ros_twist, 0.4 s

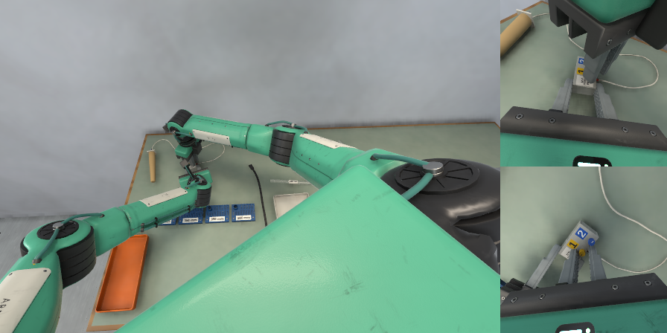R 701 -174 37, 1 0 -100, 56 -83 1, 17. L 676 -153 19, 85 -19 -50, -22 -98 0, 34. Base. Head -35 54. Camera 117 -44 766, 48 -34 -81, -57 -82 0

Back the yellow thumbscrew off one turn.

right_twist: {linear: {x: -0.002, y: 0.004, z: 0.001}, angular: {x: 0.02, y: 0.02, z: -1.48}}
right_gripper: {position: 0.017}
left_twist: {linear: {x: 0.000, y: 0.000, z: 0.000}, angular: {x: 0.00, y: 0.00, z: 0.00}}
left_gripper: {position: 0.024}
cmd_vel: {linear: {x: 0.000, y: 0.000}, angular: {z: 0.000}}
head: {pan: 0.00, tilt: 0.00}
